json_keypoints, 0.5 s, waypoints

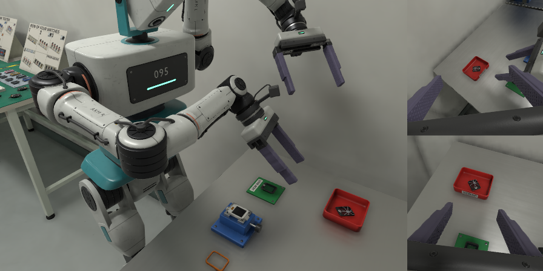R 503 132 103, 69 21 -69, 28 -96 -1, 86. L 458 272 278, 66 -41 -63, -59 -80 -10, 128. Base. Camera 726 -462 556, -58 63 -52, 73 68 1
{"right": {"points": [420.8, 106.4, 186.2, 488.5, 182.4, 103.5, 518.4, 80.9, 102.3]}, "left": {"points": [378.7, 321.2, 353.8, 414.0, 212.9, 270.7, 502.0, 331.0, 286.1]}, "base": [0.0, 0.0, 0.000]}

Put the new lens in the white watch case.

{"right": {"points": [366.7, 104.6, 147.8, 445.1, 165.6, 62.2, 455.8, 60.3, 62.4]}, "left": {"points": [378.7, 321.1, 354.2, 414.1, 212.9, 271.1, 502.0, 330.9, 286.6]}, "base": [-0.2, 0.0, 0.000]}
